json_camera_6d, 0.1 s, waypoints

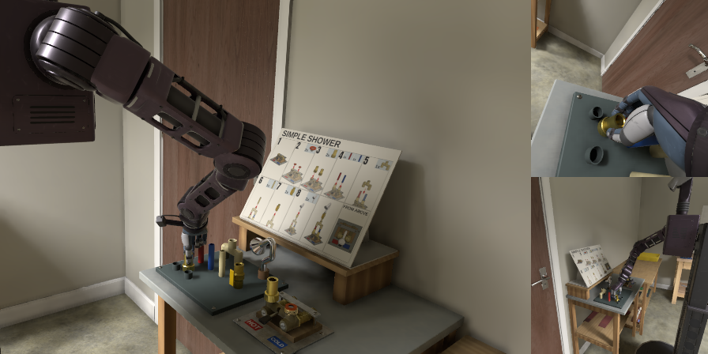R -200 209 1144, -5 97 23, -15 -23 96, 17, tips 13 23 104, 20 53 105, 5 52 106, -8 34 53, -18 33 49. Base. Camera 513, 6 -97 -23
{"arm": {"position": [-0.200, 0.209, 1.144], "rotation": [-0.987, -0.017, -0.159, -0.150, -0.234, 0.961], "gripper": 0.017, "thumb": [0.013, 0.023, 0.104], "index": [0.020, 0.053, 0.105], "middle": [0.005, 0.052, 0.106], "ring": [-0.008, 0.034, 0.053], "little": [-0.018, 0.033, 0.049]}, "base": [0.000, 0.000, 0.000]}

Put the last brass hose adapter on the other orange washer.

{"arm": {"position": [-0.182, 0.184, 1.122], "rotation": [-0.966, 0.007, -0.258, -0.253, -0.234, 0.939], "gripper": 0.003, "thumb": [0.014, 0.036, 0.101], "index": [0.019, 0.046, 0.104], "middle": [0.005, 0.045, 0.103], "ring": [-0.008, 0.034, 0.051], "little": [-0.017, 0.033, 0.046]}, "base": [0.000, 0.000, 0.000]}
